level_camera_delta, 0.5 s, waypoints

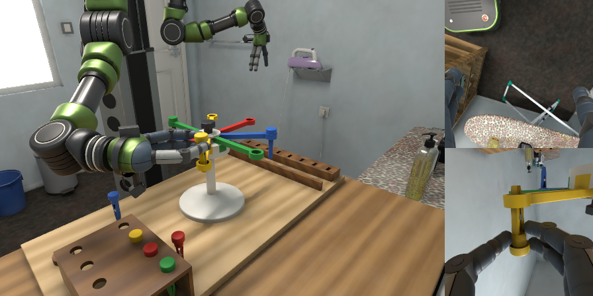R -49 201 473, 91 6 40, -40 4 91, 14, tips 0 -15 146, 12 14 147, -12 17 147. L 169 189 1354, 0 100 0, 51 0 86, 126, tips 0 75 145, 12 -74 147, -12 -74 147. Base. Camera 449, -1 41 91, 100 3 0

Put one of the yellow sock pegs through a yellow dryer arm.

R500514500500500500486t500508497i500493497m500491497 L500500500500500500500 B500500500
